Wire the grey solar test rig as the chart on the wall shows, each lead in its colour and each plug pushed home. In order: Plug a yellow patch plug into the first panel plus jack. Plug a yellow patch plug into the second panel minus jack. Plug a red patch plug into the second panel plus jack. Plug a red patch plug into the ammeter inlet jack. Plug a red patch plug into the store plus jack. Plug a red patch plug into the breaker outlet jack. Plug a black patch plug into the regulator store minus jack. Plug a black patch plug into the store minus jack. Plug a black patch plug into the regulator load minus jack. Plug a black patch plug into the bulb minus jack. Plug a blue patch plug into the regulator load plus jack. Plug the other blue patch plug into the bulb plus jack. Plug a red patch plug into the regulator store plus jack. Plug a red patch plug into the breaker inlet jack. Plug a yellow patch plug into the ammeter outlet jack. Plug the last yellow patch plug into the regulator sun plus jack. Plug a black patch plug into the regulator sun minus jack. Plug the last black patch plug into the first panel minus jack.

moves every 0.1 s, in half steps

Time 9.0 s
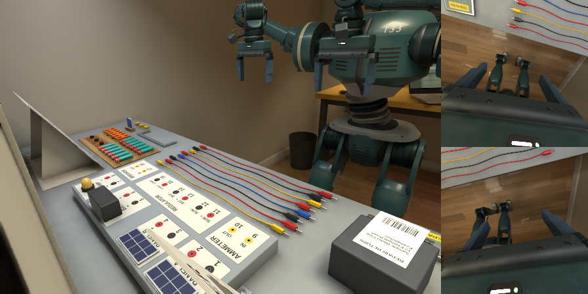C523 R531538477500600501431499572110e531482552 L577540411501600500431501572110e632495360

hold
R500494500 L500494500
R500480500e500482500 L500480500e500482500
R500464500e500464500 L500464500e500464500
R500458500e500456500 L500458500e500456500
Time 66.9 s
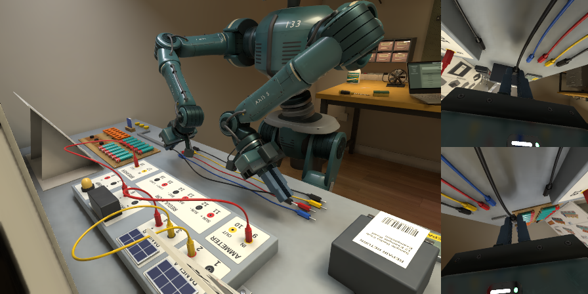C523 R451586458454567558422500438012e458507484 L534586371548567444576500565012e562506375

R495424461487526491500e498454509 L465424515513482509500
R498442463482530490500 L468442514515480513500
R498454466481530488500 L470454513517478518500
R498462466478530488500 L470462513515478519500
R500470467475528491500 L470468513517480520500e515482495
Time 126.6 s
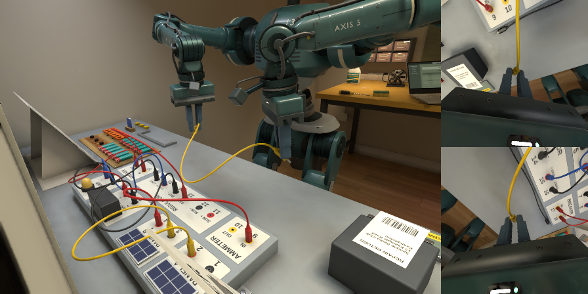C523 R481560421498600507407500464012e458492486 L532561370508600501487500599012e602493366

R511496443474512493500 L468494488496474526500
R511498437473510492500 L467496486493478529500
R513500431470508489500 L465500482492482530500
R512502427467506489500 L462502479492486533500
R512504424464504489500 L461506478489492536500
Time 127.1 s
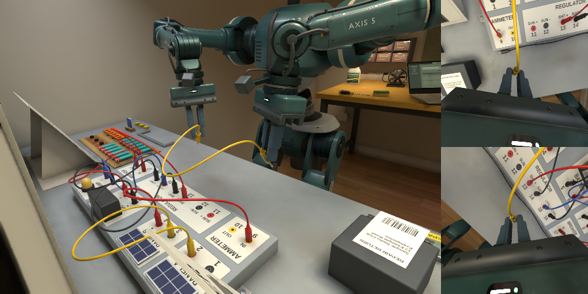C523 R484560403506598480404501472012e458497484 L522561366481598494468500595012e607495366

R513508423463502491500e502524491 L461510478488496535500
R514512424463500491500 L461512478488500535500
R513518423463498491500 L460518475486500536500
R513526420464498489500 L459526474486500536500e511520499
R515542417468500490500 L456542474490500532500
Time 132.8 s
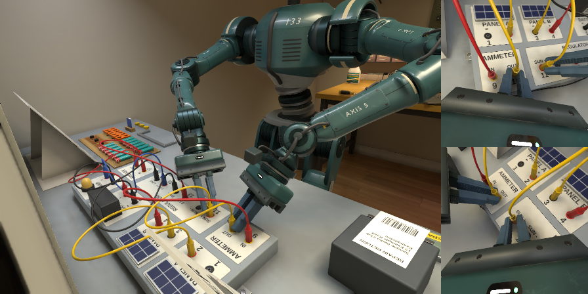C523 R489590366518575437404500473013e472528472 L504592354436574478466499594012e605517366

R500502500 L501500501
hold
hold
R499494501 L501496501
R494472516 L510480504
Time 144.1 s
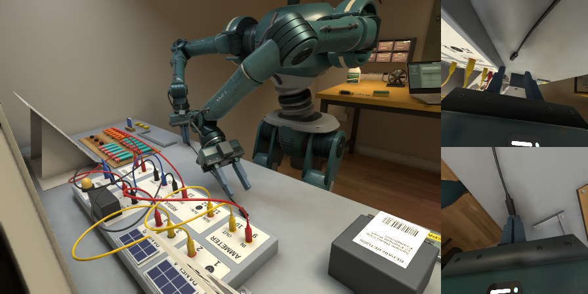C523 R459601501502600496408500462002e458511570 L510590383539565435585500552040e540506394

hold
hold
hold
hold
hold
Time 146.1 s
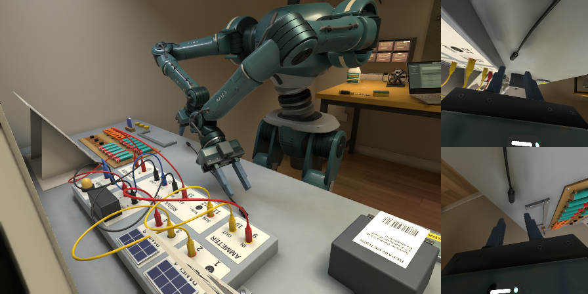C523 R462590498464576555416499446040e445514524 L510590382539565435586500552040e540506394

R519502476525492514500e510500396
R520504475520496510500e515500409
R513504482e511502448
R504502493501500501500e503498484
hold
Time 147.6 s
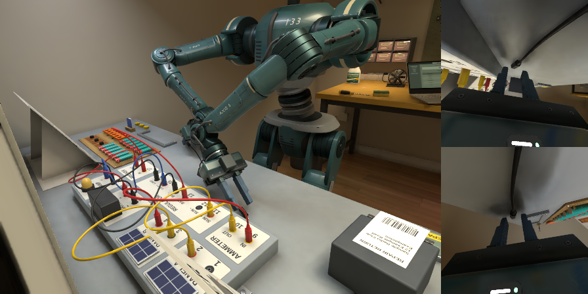C523 R463599495457564564417500444028e448518506 L511598377541565436584500554028e542513391

R499514501 L501520499
R500512500 L501518499
R500506500499500499500 Le504512498
L501504499
hold
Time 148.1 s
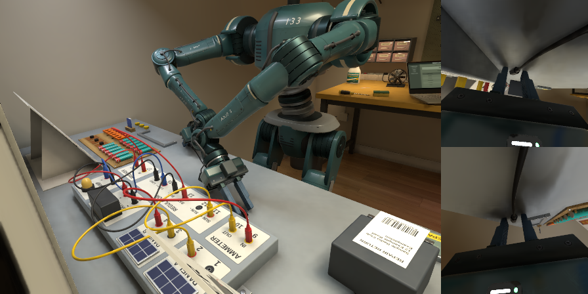C523 R462601495457565563417500444028e449519506 L512601377541565436584500554028e543517391

R500502500500500500472 L500500500500500500472
hold
hold
hold
hold
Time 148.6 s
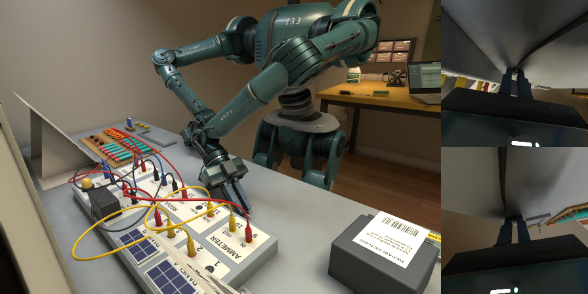C523 R463601495458564564417500444012e449519506 L512601377541565436584500554012e543517391

hold
R498496496 L499496499
R500474482 L504472493
R504448466 L512446484
R510432450499502499500 L519430476501498501500
R512428438497506497500e508442459 L521424471506494503500
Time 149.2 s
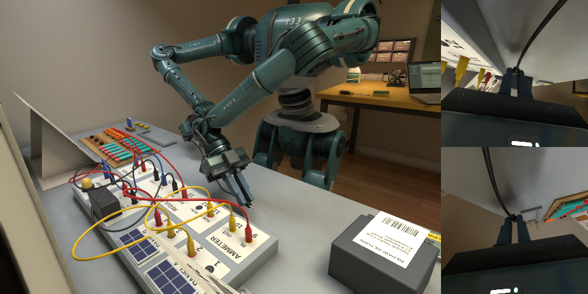C523 R464591488458565563417500445012e449515503 L514591374541565436584500554012e547509386

R513428431491510495500e513424453 L521424465512488508500e549440458
R516432426487516494500e514428464 L522430461516484512500e556442459
R520440424482520490500e510450480 L519440461519480515500
R520450430480520490500e509458487 L516450464521478516500
R518460432477520490500e511456488 L514458467522478520500
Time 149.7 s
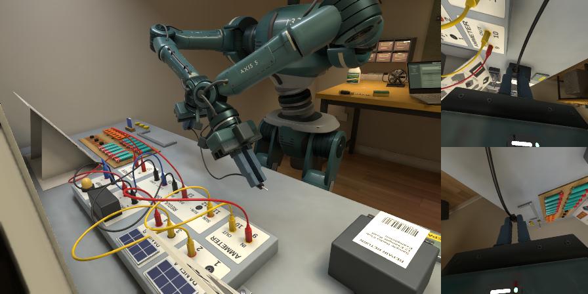C523 R469574468473576558410500457012e452498495 L519573364542578454574500567012e562495376

R518466435474520490500e508466494 L512466468522480520500
R518470435474518490500e504482498 L511472467521480522500
R516474437473518492500e501490501 L507474468520480523500
R516476434473518492500e503492497 L507476468520480523500
R516476434471518493500e503492497 L504478469518480525500
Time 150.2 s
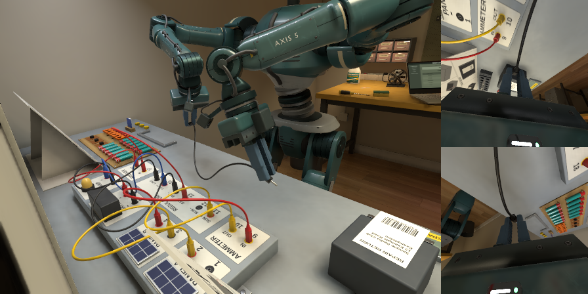C523 R474565450489591541403500474012e453492494 L522565355530593478560500580012e578493369

R518480432470518495500e503494497 L504482469517480526500
R518484432470518495500e503502494 L501486469517480526500
R516486431471518496500e501512493 L498488469516480527500
R515488433471518496500e501510493 L497490470514480529500
R513490434470518497500e504504490 L494492471513480528500
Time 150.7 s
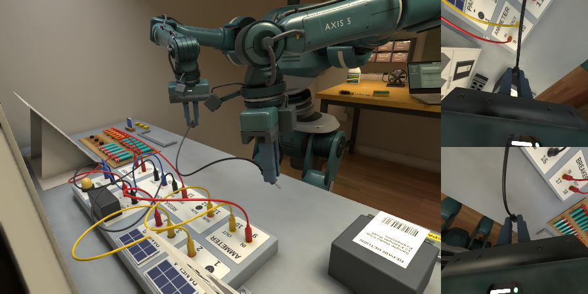C523 R478560432499599516400500492012e454493492 L522561347507600496543500590012e591494366

R513492434470518500500e504500493 L493494472513480528500
R512494436470518500500e505504488 L492498474511480529500
R512496436470516500500e505504488 L489500474510480531500
R512500436469514502500e505504488 L486504474509482529500
R509502436468512503500e505506488 L483506474507484531500
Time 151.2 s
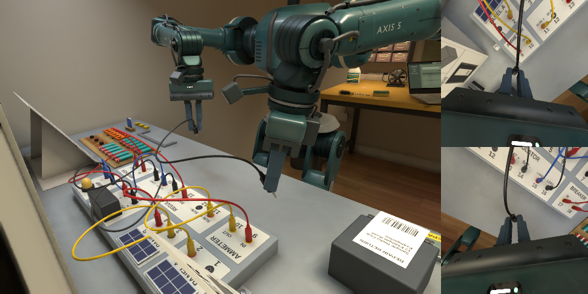C523 R482558414499599488400500508012e456494489 L519561339479598505525500597012e600499365

R506504436468508503500e504510490 L479508473507486534500
R508506434468504503500e504512490 L477510474509488535500
R506510433465502503500e502516491 L475514474506492535500
R505514435463500505500e501522493 L472518475505494534500
R502520432463500505500e505528486 L466524478504498531500
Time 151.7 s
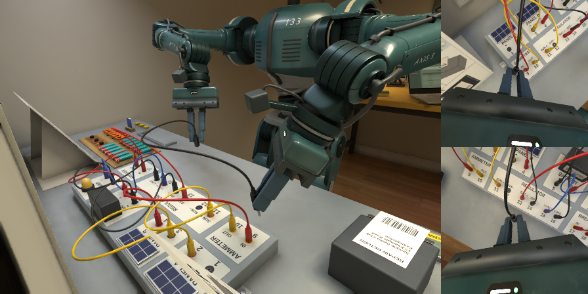C523 R484560396495591458401500513012e457498486 L513564332449586508516500599012e605506365

R502528426463500505500e508536483 L461532478506500527500
R500544422466500505500e515548471 L449546479502500518500
R497560425473498503500 L441560485501500511500
R495568442485498502500 L440564498
R494566462 L449560508
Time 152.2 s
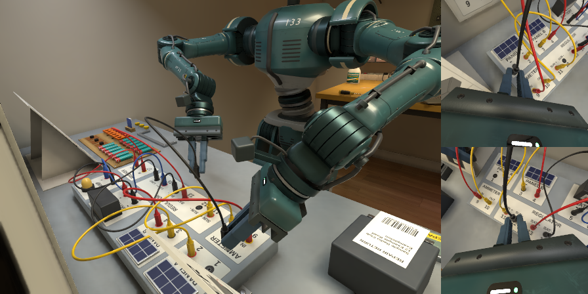C523 R483573377493577437401501512012e462511478 L499578328437577510516500599012e593518366

R495556479 L461544513
R497544492 L474532514
R497524497 L486516509
hold
hold
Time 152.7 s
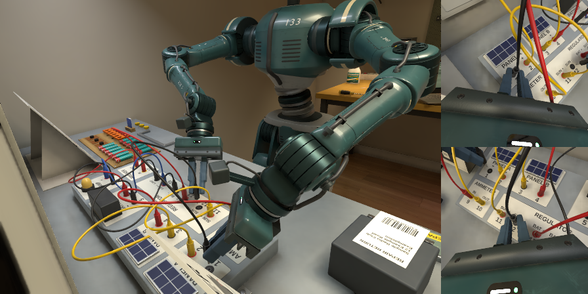C523 R482583374492577436401500512012e465517476 L493585330437577510516500599012e586522368

hold
hold
hold
hold
hold
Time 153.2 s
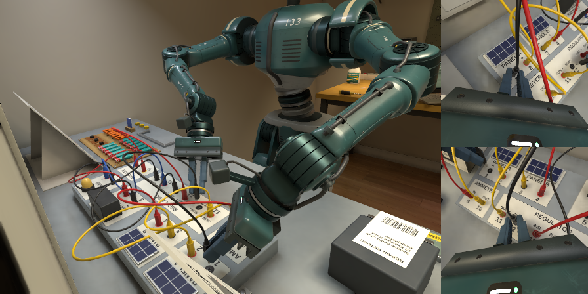C523 R482583374492577436401500512012e464517476 L493585330437577510516500599012e586522368

hold
hold
hold
R501510501499500499500e501504499 L500512500500500503500
R504522504497500497500e500508503 L499524499502500504500
R503526503 L499528499
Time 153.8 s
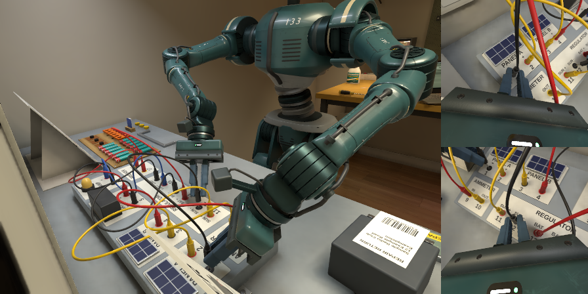C523 R483586374493576435401501512012e465518476 L493588330435575510516500599012e586524368

R500522500 L500524500
R500514500 L500514500
L500510500
R500506500501500499500
hold
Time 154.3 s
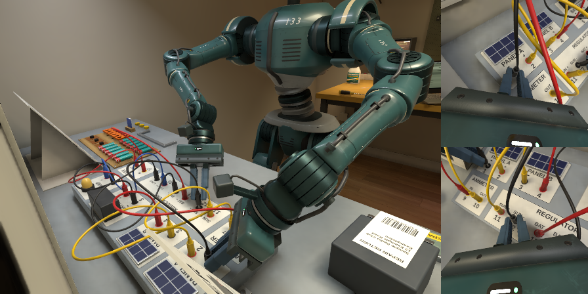C523 R483588374493576435401502512012e465520476 L493590330435575510516500599012e585526369

R500506500 L500510500
R500514500 L500516500
R500522500 L500524500
R500524500 L500530500
R500528500 L500532500
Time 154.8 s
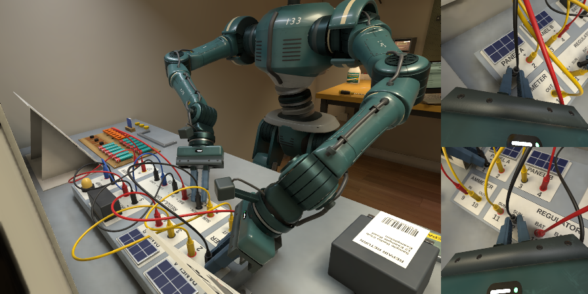C523 R483589374493575434401501512012e465521476 L493591330434574510515500599012e584527370

R501534499 L500538500500500497500
R503538500 L500544500
R501534501 L500544500
R501534501
hold
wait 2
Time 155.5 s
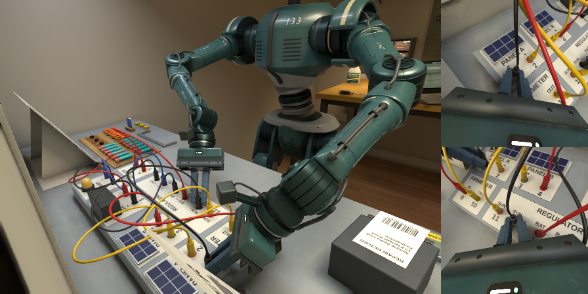C523 R483590374492574433401501513012e466523476 L493592330433573510515501599012e583529370

R501518501 L501520499
R501504501507500498511 L501506499501500493511
R501502501 L501502499e501484496
hold
R500496500
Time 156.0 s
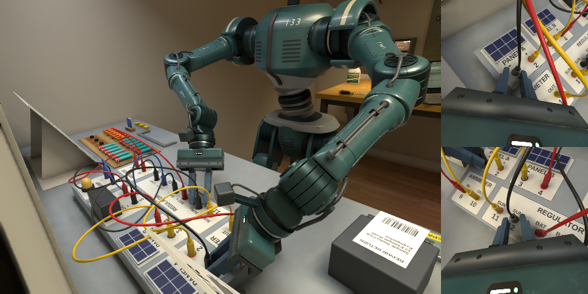C523 R483591374493576435401502512023e465522476 L493593330434575510515500599023e584527369

R500492503 L503494503
R500466521e480468517 L517472496
R498438541 L535446491
R496424558 L549434490
R492426571 L555434487
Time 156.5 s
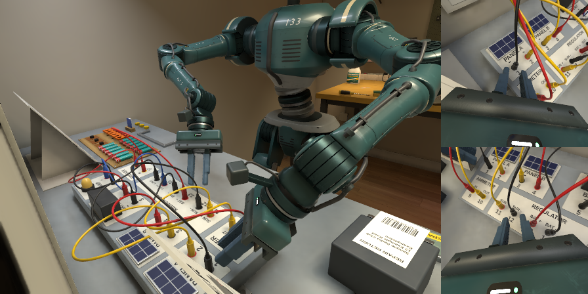C523 R483579382493576435401502512023e459514483 L499583329435575510515500599023e593521367

R487434580 L554442484
R483444587501500499537e459458579 L554448484500500500537
R480454595 L556456483
R477462598 L554462482
R476472599e477476598 L554472482500502500500
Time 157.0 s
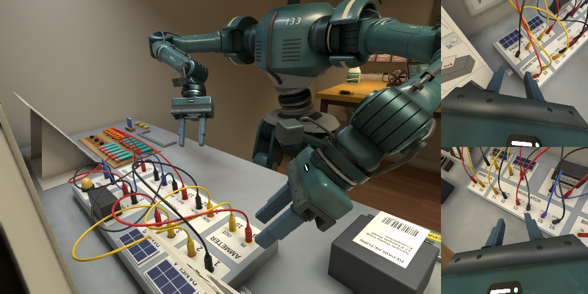C523 R478564406493576435401502512046e448504506 L515569324435575510515500599046e608514366

R473480602e483478606 L553476480
R472486603 L550480480
R473490599 L547484480
R476498586 L540492482e523490504
R480500568 L532496486
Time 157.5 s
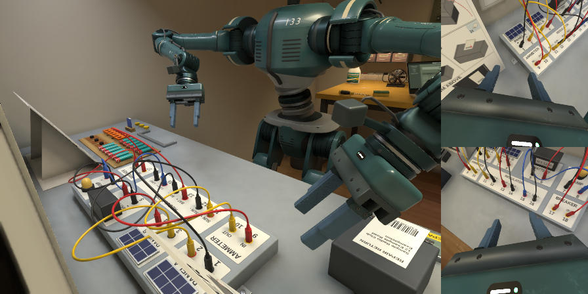C523 R470560432493576435401502512060e445502535 L528564320435575510516500599060e616512367

R487502539 L518498492
hold
R500502500
hold
L500500500
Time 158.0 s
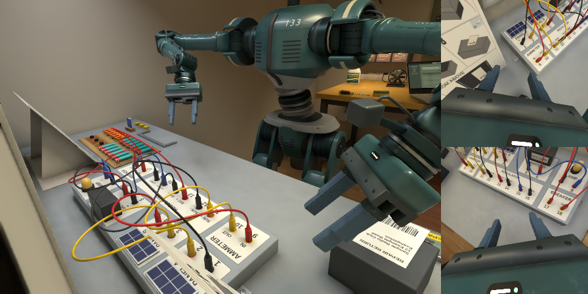C523 R469560437493576435401502512060e446502541 L530564318435575510516500599060e617512367

hold
R500500500
hold
hold
hold
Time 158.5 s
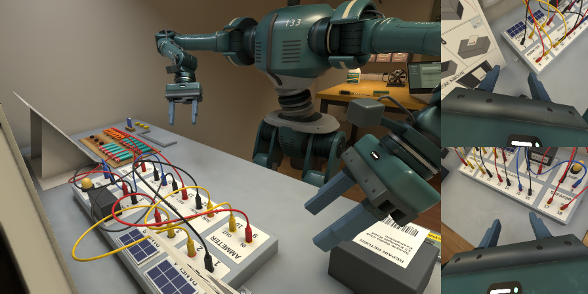C523 R469560437493576435401502512060e446502541 L530564318435575510516500599060e617512367

hold
hold
hold
hold
hold
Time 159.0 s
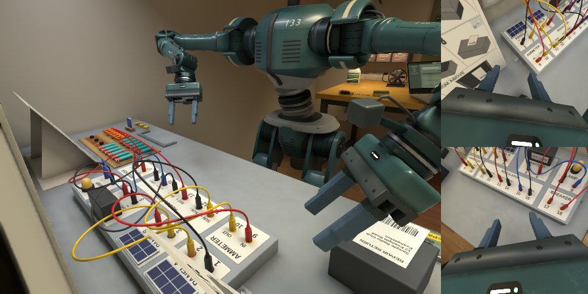C523 R469560437493576435401502512060e446502541 L530564318435575510516500599060e617512367

done
